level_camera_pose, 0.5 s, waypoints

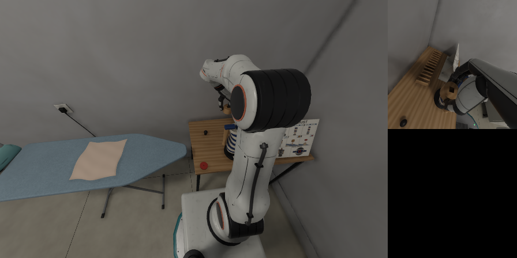R 214 529 616, 1 99 11, 100 -1 -5, 51, tips 21 29 177, 34 101 178, 9 100 178, -15 61 80, -31 59 72. Base. Camera 921, 0 76 64, 100 0 0
R554632404501599511600499495051t500500500i500500500m500500500r500500500l500500500 B500500500

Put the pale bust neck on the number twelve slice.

R565618383501599511600500492036t501511499i500494499m500494498l501500500
